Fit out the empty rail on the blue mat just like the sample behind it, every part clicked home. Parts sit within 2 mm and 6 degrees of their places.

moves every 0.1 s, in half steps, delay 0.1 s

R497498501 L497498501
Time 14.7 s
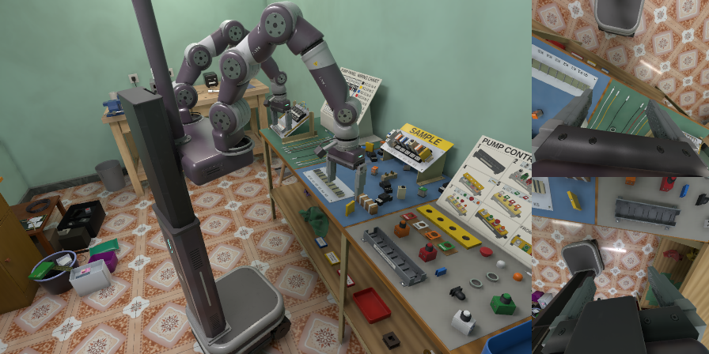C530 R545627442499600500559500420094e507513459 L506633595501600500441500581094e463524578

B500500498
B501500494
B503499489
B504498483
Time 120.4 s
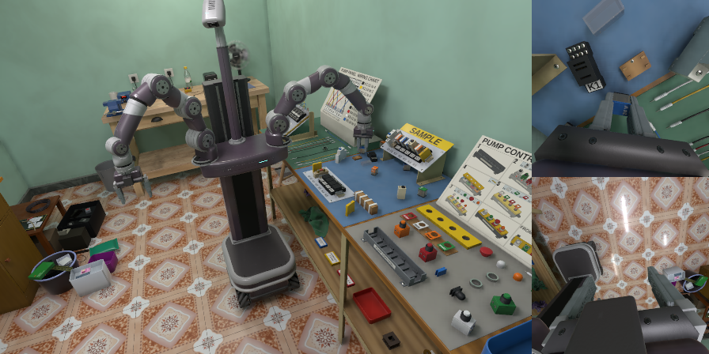C530 R352662505500600501405500468094e388561545 L611686620501600500411501545027e561582611

L468444479500494500500
L448438462500490500500
L427440444499484502500
L415446433499480502500
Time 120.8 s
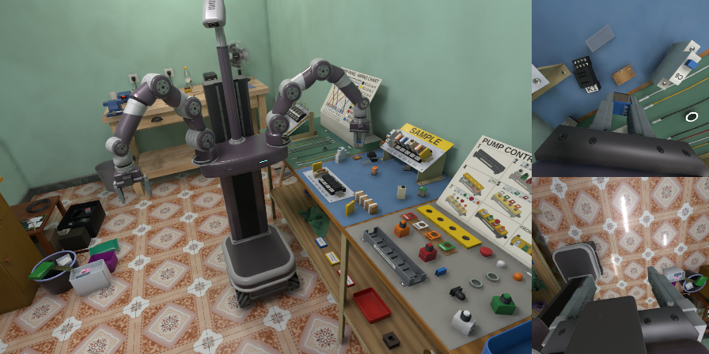C530 R352662505500600501405500468094e388560545 L604676614502600500408502540027e554574608

L411452424499478502500
L411460420498476504500
L416466414498472504500
L419472408498468504500
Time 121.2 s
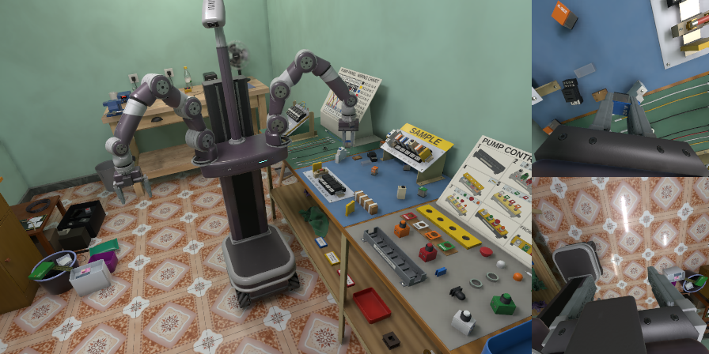C530 R352662505500600501405500468094e388560545 L585666597502600500403501523027e537562600

L422478403496466503500
L427486401497464501500
L429496398499460502500
L432508397498460504500
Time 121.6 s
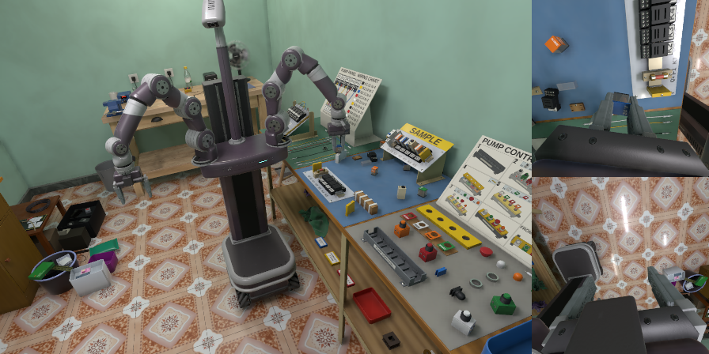C530 R352662505500600501405500468094e388560545 L569663577502600500400502498027e523557594

L434522405496466503500
L440534420496470503500
L455540443496478503500
L472542467497488501500e518514469
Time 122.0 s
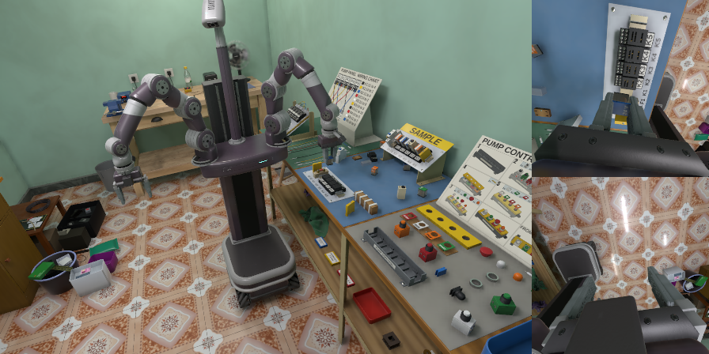C530 R352662505500600501405500468094e388560545 L555668558500600500404500473027e520558586

L487534486e519512476
L496526495e515510485
L500516500e511508492
L500508500e506504497
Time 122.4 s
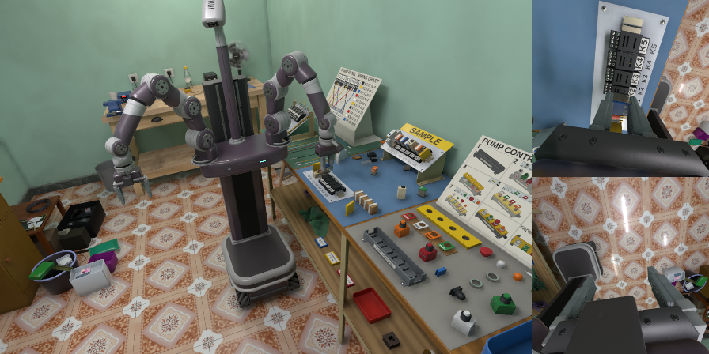C530 R352662505500600501405500468094e388560545 L553675555500600499405500470027e523560581

L499504502e504502497
Le503502499
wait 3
L502500501
L504500502
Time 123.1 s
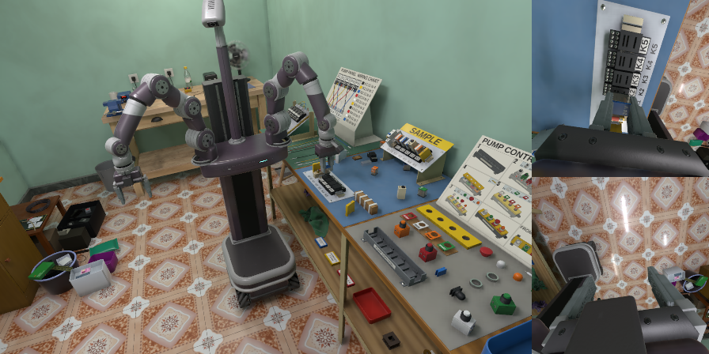C530 R352662505500600501405500468094e388560545 L553676555500600499405500470027e524561580

hold
hold
hold
L498502504
L498506504
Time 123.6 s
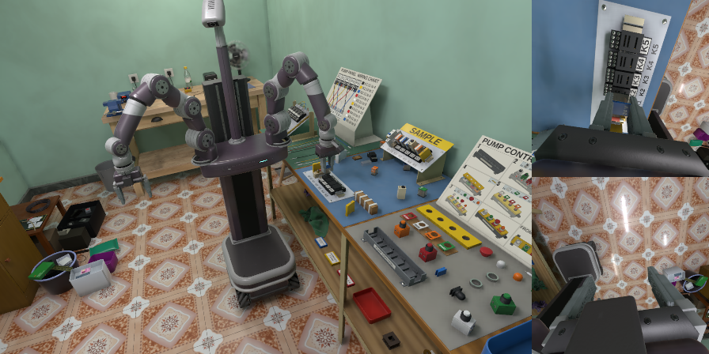C530 R352662505500600501405500468094e388560545 L553676555500600499405500470027e525561580

L499510502
L502512501
L502512501
L499512502
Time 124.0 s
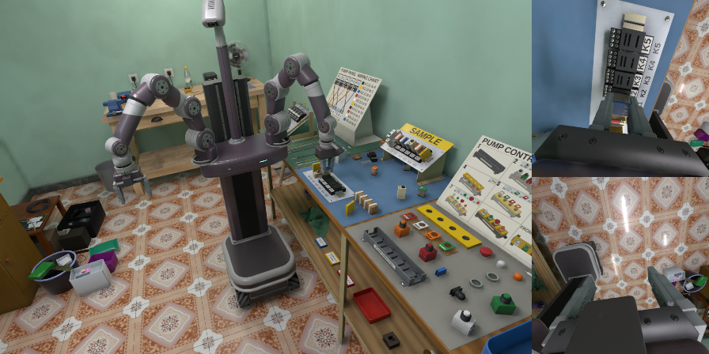C530 R352662505500600501405500468094e388560545 L553679555500600499405500470027e526562579

L499512502
L499516502
L499520502
L499522502
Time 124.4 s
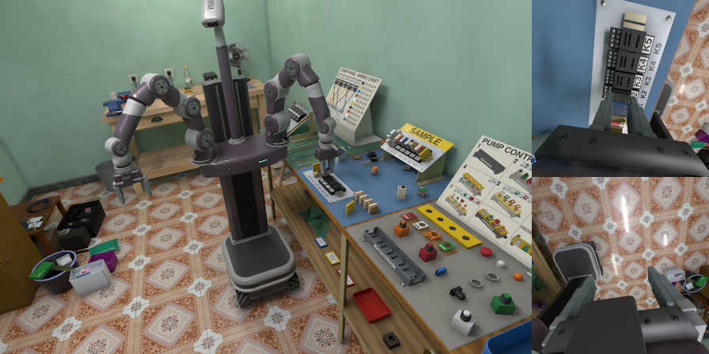C530 R351662505500600501405500468094e388560545 L553680555501600499405501470027e527563578

L499518502
hold
hold
L499512502
L499504502
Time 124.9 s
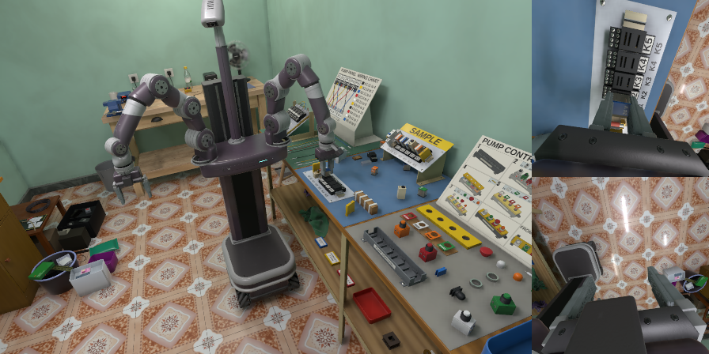C530 R351662505500600501405500468094e388560545 L553680555501600499405501470027e527563578

L499500502
L499498502
hold
hold
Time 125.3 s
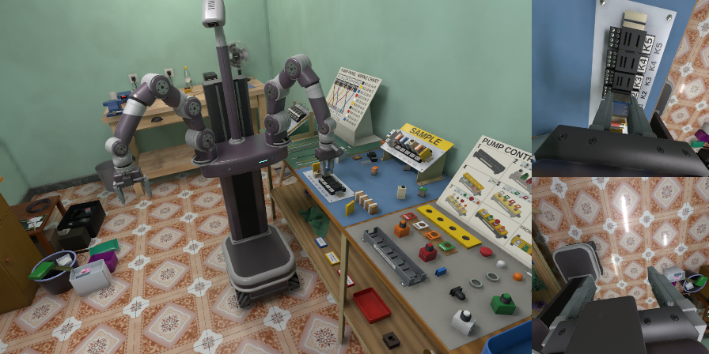C530 R352662505500600501405500468094e388560545 L553680555501600499405500470027e527563578

L499498502499500502511
hold
hold
L499498502
L499488502
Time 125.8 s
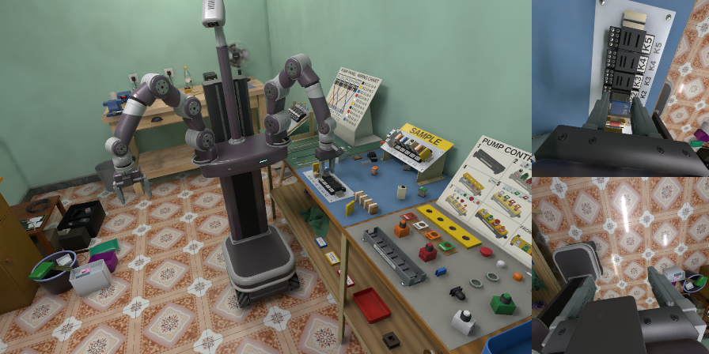C530 R352662505500600501405500468094e388560545 L553680555500600499405500470038e527563578

L499470502
L504454502500498500500
L511444501
L529446504500492500500
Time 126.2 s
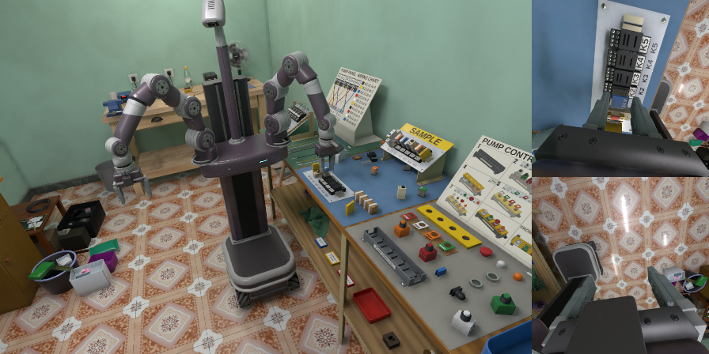C530 R352662505500600501405500468094e388560545 L553674555500600498405500470038e523560582

L561456509500486500500
L590470513502480501504
L612482515502474501500
L621496518501470498500
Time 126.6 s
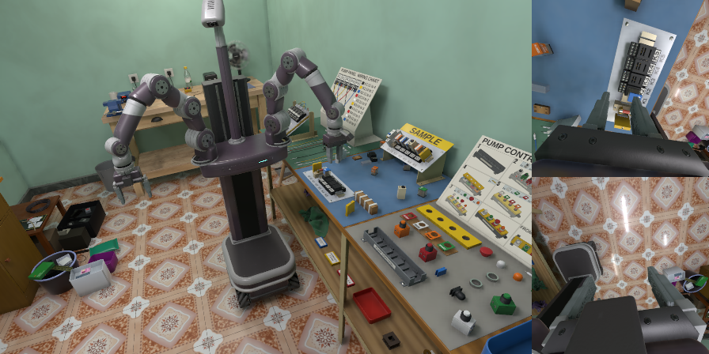C530 R352662505500600501405500468094e388560545 L564664557500600498408499461040e525558585

L625506520501470498500
L625516520501472498500
L623528519501472498500
L608540518502474496500
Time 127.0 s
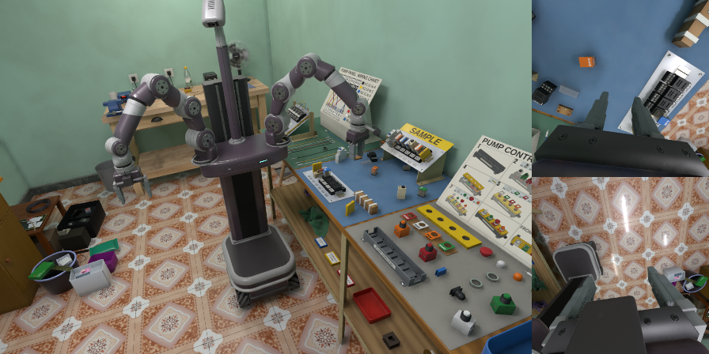C530 R352662505500600501405500468094e388560545 L590665560499600499418499442042e541565583

L585548515502480496500
L558546510501486498500
L531538505499492497500
L514526503500496496500
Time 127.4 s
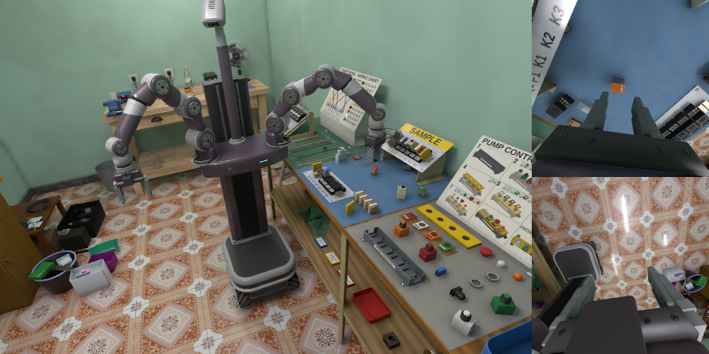C530 R352662505500600501405500468094e388560545 L609674563499600500428499431042e556577582

L504516502
hold
L500502500
hold
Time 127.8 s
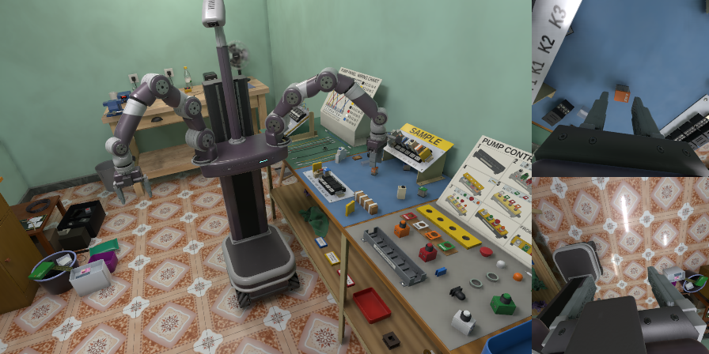C530 R352662505500600501405500468094e388560545 L611678563501600500429500429042e558580581

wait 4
L497498501
hold
hold
hold
L497512501
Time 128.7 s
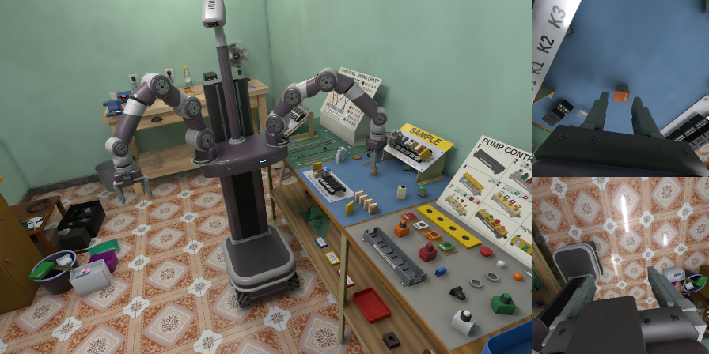C530 R352662505500600501405500468094e388560545 L611678563501600500429501429042e558580581

L496528500499498502500
L496534498
L498530499498500499500
L497520501
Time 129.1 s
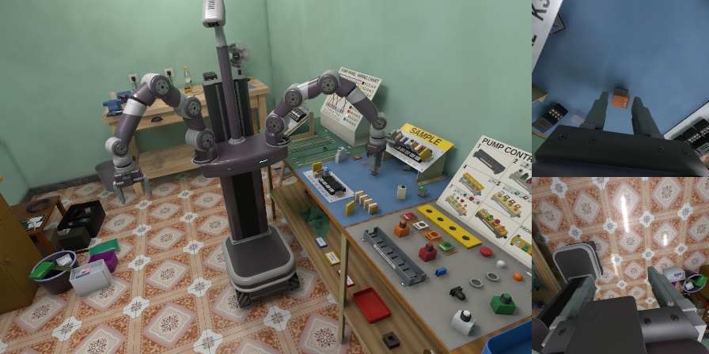C530 R352662505500600501405500468094e388560545 L610684563500600499430500429042e560583581

L499512502
L499508502
L499506502
hold
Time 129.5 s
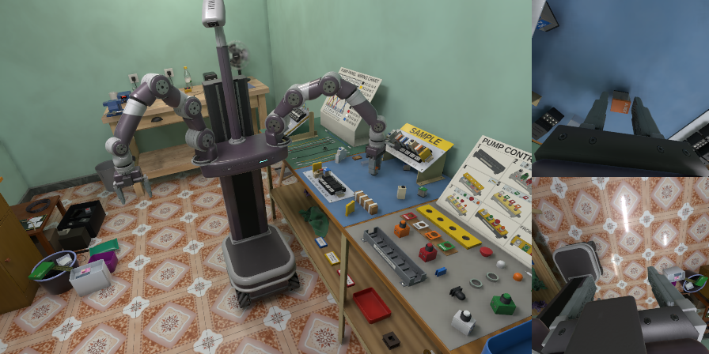C530 R352662505500600501405500468094e388560545 L610687563501600499430500429042e561584580

hold
L500498500500500500460
L500498500500500500460
L499498502500500500463
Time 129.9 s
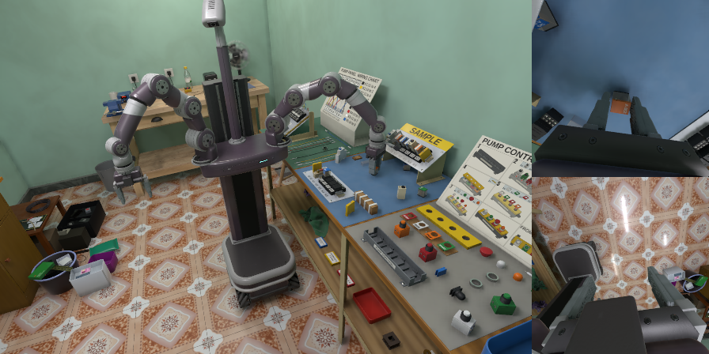C530 R352662505500600501405500468094e388560545 L610687563501600499430500429027e561585580

hold
hold
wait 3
L496482498
L491462495500502500500
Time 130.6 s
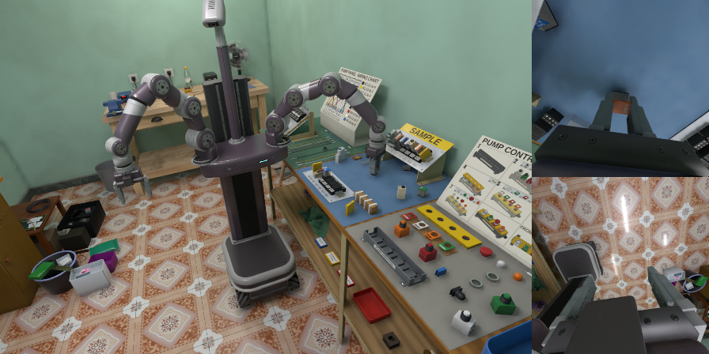C530 R352662505500600501405500468094e388560545 L610687563501600499430500429027e561585580

L473444486500508500500
L453434473500512500500
L431436460500518500500
L411446450501524503500
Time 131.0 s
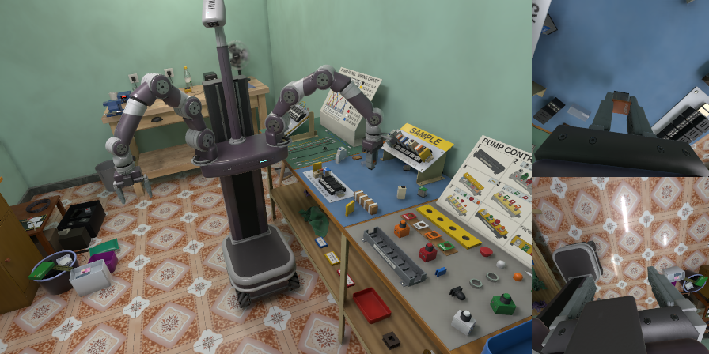C530 R352662505500600501405500468094e388560545 L603675558502600499425501434027e554577580

L402460442501526503500
L400470441499528502500
L398482440499528502500
L397492442498528504500
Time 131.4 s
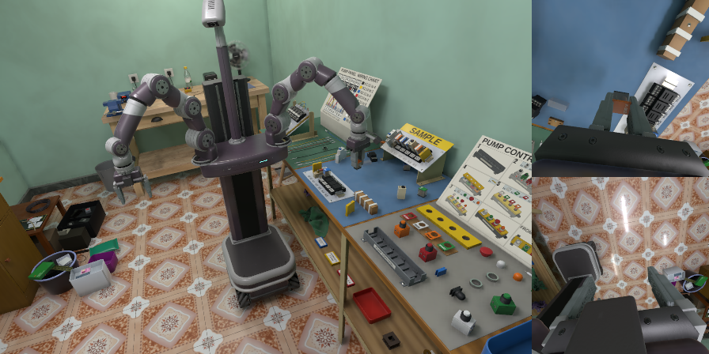C530 R352662505500600501405500468094e388560545 L582667546502600499414501450027e539567576

L402504445498526504500
L415516451499524502500
L440526464499518502500
L464532479499510502500
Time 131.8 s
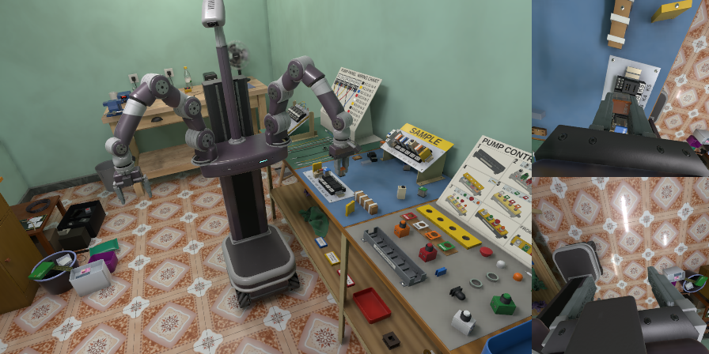C530 R352662505500600501405500468094e388560545 L562670534501600499405501468027e528564571

L482528491499504502500
L494522499
L499512502
L499508502
